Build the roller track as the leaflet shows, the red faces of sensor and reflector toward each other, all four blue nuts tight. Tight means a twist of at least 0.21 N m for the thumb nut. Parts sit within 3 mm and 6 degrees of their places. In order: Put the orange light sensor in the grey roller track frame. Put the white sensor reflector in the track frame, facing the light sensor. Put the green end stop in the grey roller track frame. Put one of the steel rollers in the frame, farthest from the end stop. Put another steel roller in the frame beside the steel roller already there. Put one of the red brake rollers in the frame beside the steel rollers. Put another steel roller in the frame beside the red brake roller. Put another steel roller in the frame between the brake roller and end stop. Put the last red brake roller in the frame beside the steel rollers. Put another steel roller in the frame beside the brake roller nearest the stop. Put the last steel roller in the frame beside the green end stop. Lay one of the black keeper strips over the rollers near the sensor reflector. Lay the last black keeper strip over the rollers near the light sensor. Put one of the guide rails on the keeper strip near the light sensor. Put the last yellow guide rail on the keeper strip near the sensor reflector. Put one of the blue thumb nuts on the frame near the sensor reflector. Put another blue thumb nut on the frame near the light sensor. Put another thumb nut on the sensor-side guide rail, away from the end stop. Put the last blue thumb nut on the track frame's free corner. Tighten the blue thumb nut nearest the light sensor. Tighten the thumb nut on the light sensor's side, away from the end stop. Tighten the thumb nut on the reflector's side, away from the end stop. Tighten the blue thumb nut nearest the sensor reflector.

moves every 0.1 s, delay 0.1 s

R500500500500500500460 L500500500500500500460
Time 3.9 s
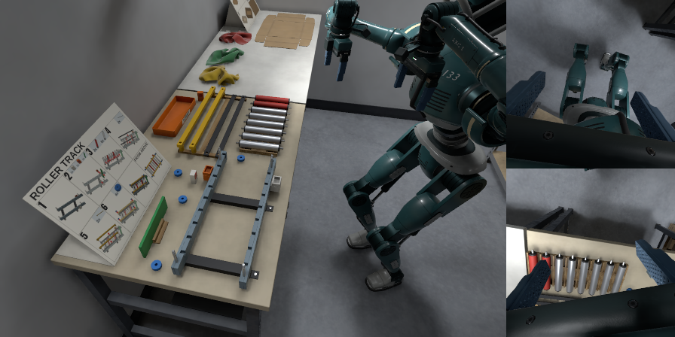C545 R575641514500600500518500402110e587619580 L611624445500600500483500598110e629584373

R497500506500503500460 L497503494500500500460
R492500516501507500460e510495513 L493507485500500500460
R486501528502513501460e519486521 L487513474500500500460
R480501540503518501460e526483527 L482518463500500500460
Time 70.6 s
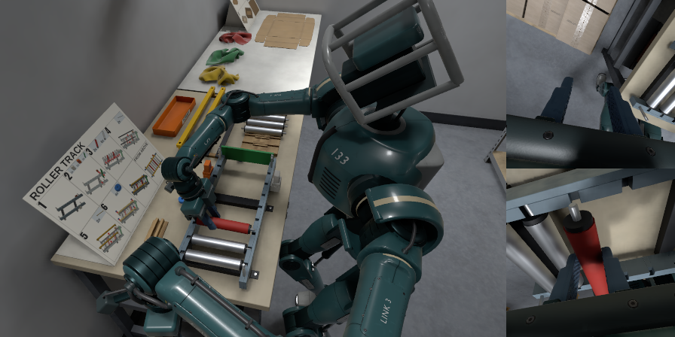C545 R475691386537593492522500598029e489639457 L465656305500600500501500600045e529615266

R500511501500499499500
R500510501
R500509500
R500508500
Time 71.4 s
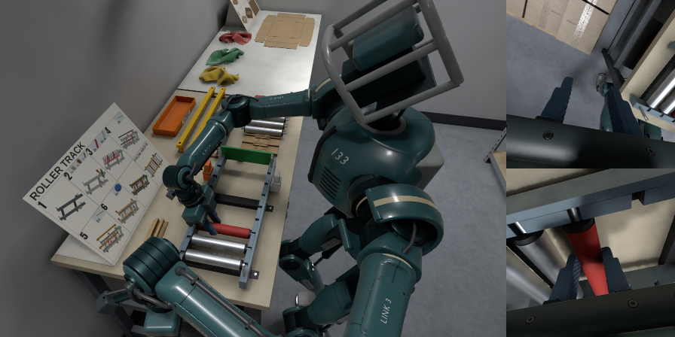C545 R475698386538592492521499598029e489642456 L465656305500600500501500600045e529615266

hold
R500502500500500500514
R500502500500500500508
hold
hold
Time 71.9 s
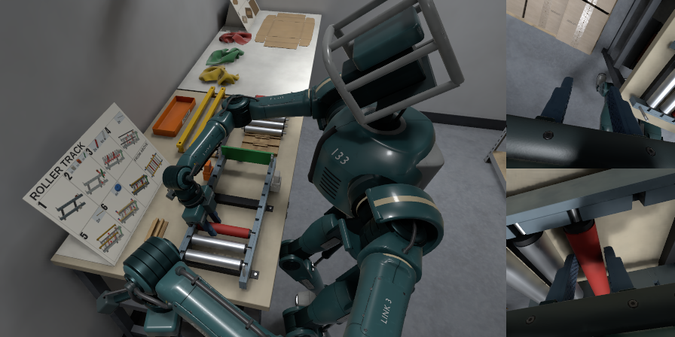C545 R475698386538592492521499598037e489642456 L465656305500600500501500600045e529615266

R500494500
R500484500
R502476510
R506474527500500501500
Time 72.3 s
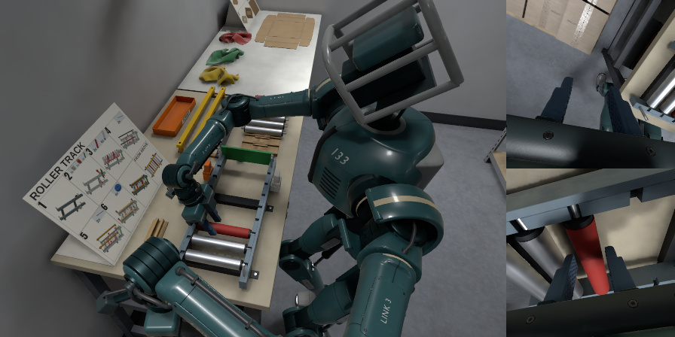C545 R475695386538592492521500598037e489641457 L465656305500600500501500600045e529615266

R510478542500500502500
R512484552500500503500
R513488556
R513490558501500502500
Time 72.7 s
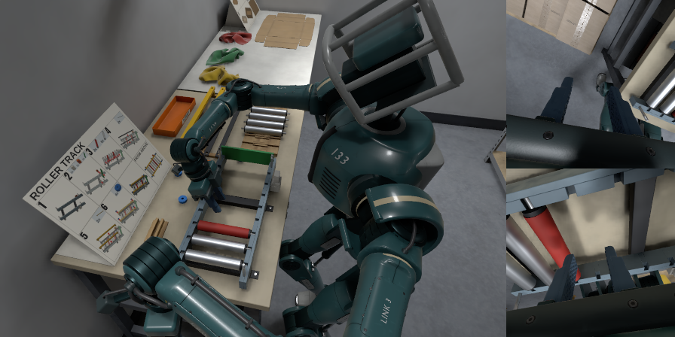C545 R479685406534594492521500598037e495635480 L465656305500600500501500600045e529615266

R513491558501500503500
R513492558
R513492558501499502500
R513491559501499502500
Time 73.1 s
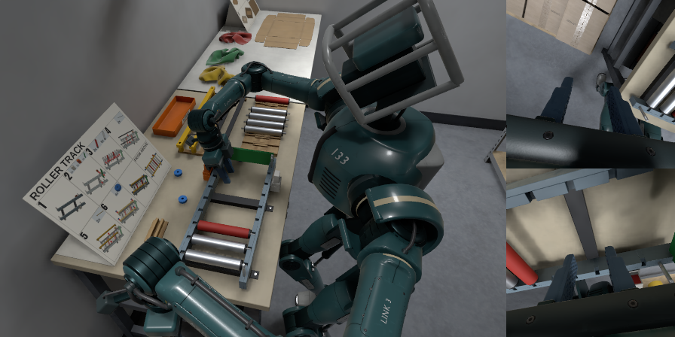C545 R485682427530595493522501598037e505633496 L465656305500600500501500600045e529615266

R514491559501500503500
R514491558501500503500
R514492559
R513493557501499502500e548491526
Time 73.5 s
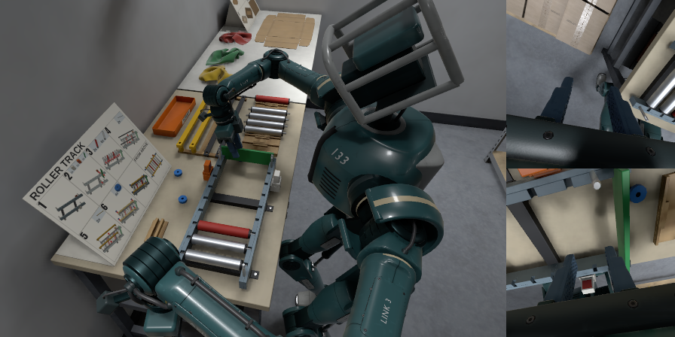C545 R491678456525597494521500598037e529630516 L465656305500600500501500600045e529615266

R513499556501499503500
R512507554501500503500
R510516543
R507522529500500501500
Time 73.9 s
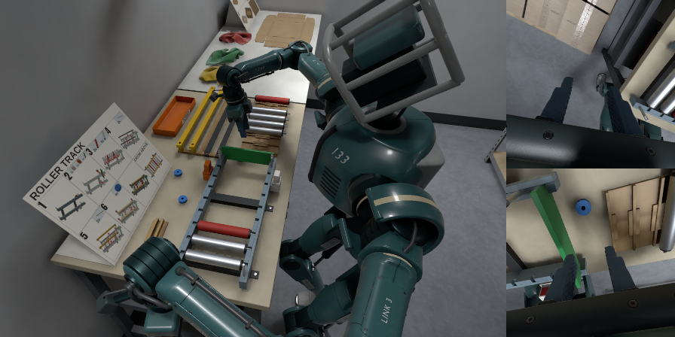C545 R496678476521598495521500598037e545628523 L465656305500600500501500600045e529614266

R503521515
R502517507501500500500
R501511502
R500508501
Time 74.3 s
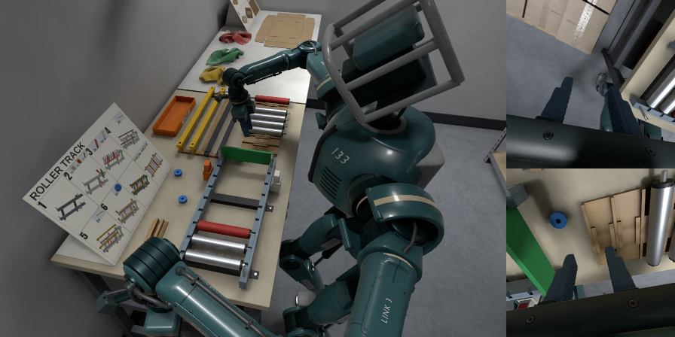C545 R498686485521598495521500598037e552629524 L465656305500600500501500600045e529614266

R499505500
R500502500
hold
hold
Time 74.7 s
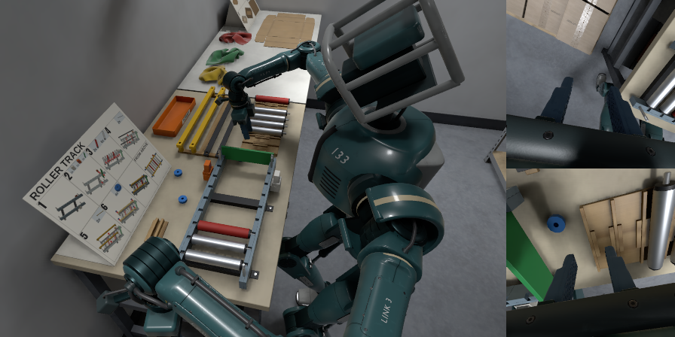C545 R498689485521598496521500598037e552629524 L465656305500600500501500600045e529614266

hold
B499498500
B498493500
B497485500
B495478499
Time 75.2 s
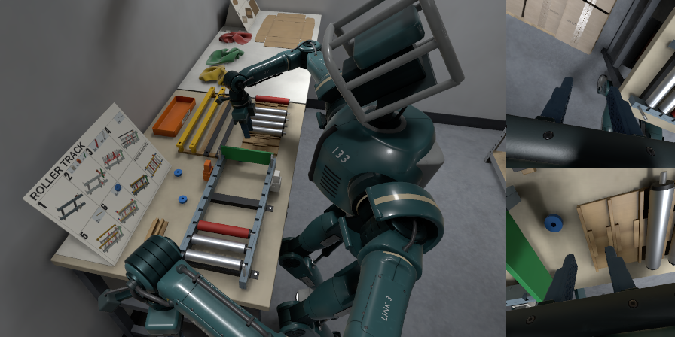C545 R499688488521598496521500598037e553629527 L466656308500600500501500600045e530614269

B493473499
B492469499
B492468500
B492468500
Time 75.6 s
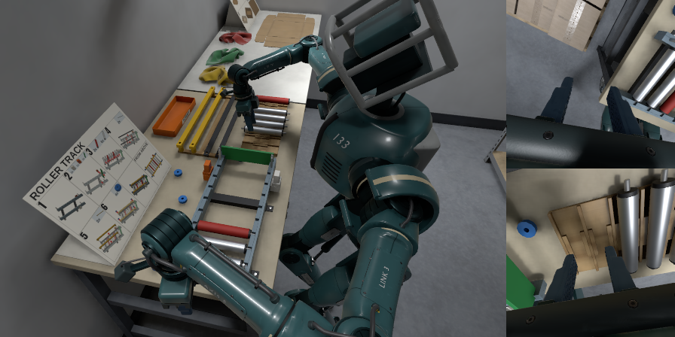C545 R502688501521598496521500598037e556629540 L469656321500600500501500600045e533614282

B492470499
B493474499
B495480499
B497487500
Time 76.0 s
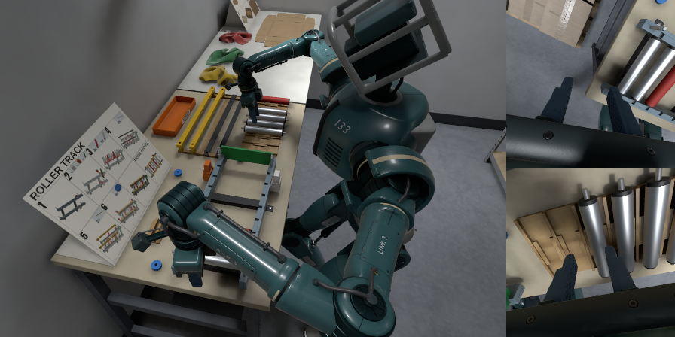C545 R506689512521598495521500598037e559629550 L472656333499600500501500600045e535614291

hold
hold
hold
hold
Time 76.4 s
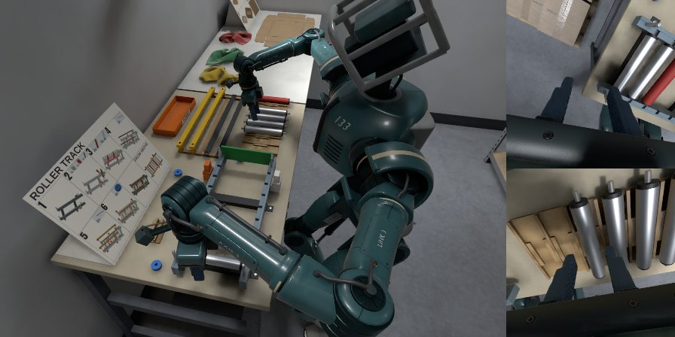C545 R506688514521598496521500598037e560629553 L472656334500600500501500600045e536614295

hold
R499509500
R498516500
R498516501
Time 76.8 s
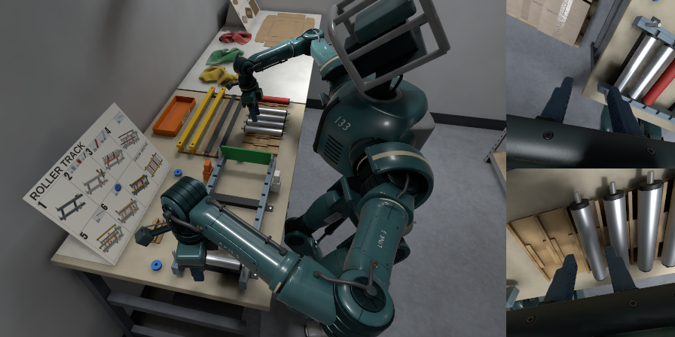C545 R506691514521598495521500598037e559629553 L472656334500600500501500600045e536614294

R499512501500499501500
R500508500
R500505500
hold
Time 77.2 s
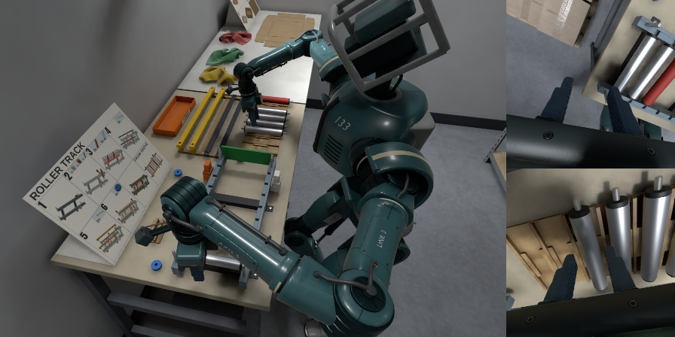C545 R505696514520598496520500598037e559630553 L472656334500600500501500600045e536614295

hold
hold
R502507498
R504514497
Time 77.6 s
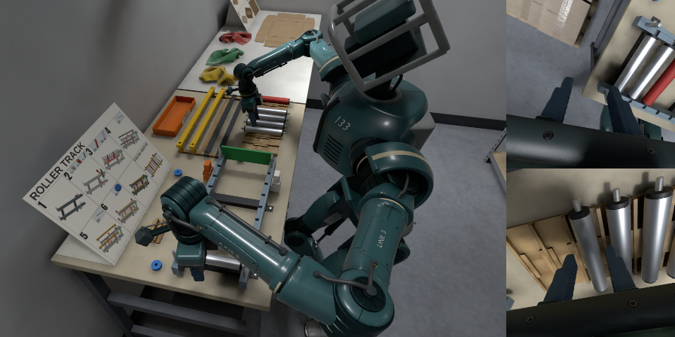C545 R505696514520598496520500598037e559630553 L472656334500600500501500600045e536614295

R505518498
R503516499
R503513499
R502509500
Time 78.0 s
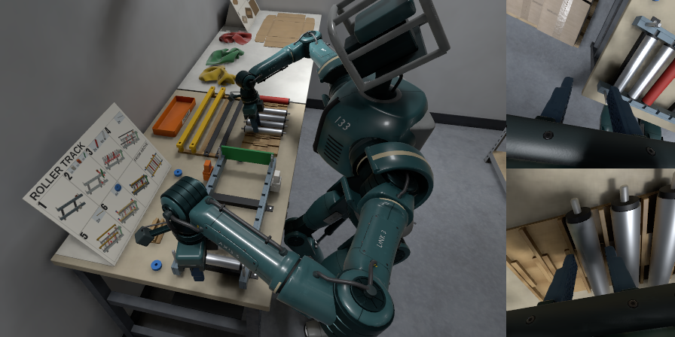C545 R507704513520598495520500598037e558632552 L472656334500600500501500600045e536614295

R501506500
R501504500500500500481
hold
hold
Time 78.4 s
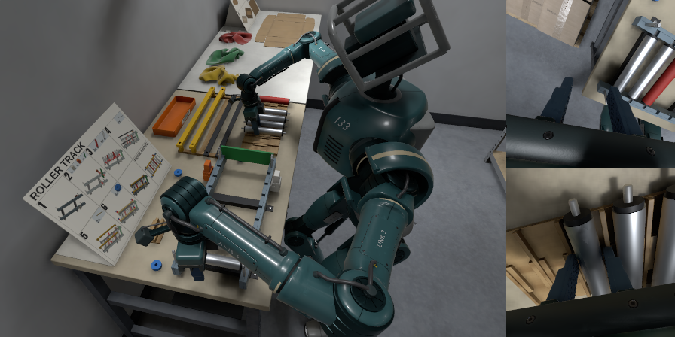C545 R508706513520598495520500598029e558632552 L472656334500600500501500600045e536614295

hold
R500498500
R500488500
R499475499
R498460494
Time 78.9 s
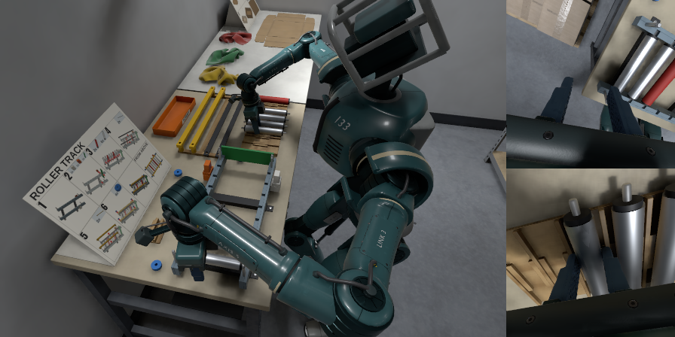C545 R508702513520598495520500598029e560631553 L472656334500600500501500600045e536614295

R496450488
R493450476
R490455463
R487468451e457497488
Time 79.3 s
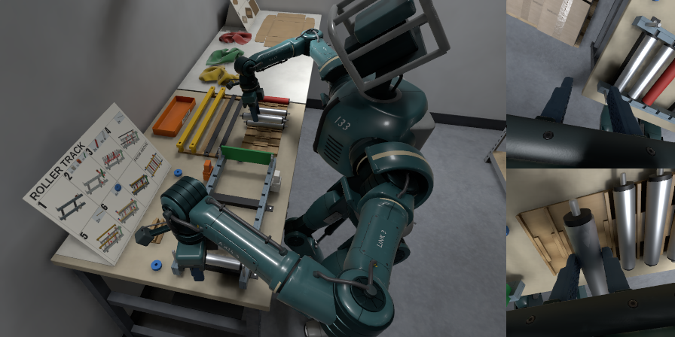C545 R506685508520598496520500598029e557630552 L472656334500600500501500600045e536614295

R485482444e449499481
R484491440e445501474
R483495439e446501469
R483497439500501500500e449499465
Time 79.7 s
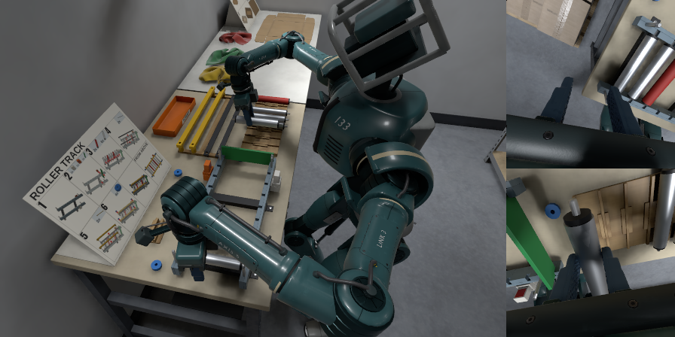C545 R499675481520598496520500598029e530629541 L472656334500600500501500600045e536614295

R484497439
R484497440
R484497439
R484497439
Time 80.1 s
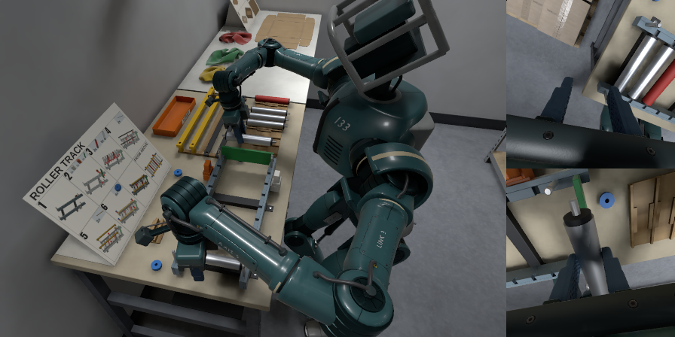C545 R492674455521598496521499598029e510629522 L472656334500600500501500600045e536615295

R484497439
R483497440500501501500
R483497441
R483499440
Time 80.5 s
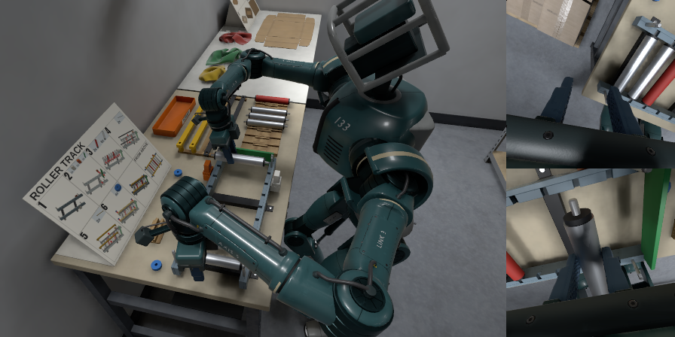C545 R485673429521598496522499598029e498628498 L472656334500600500501500600045e536615295

R483504441
R485516447
R487527456
R491531473
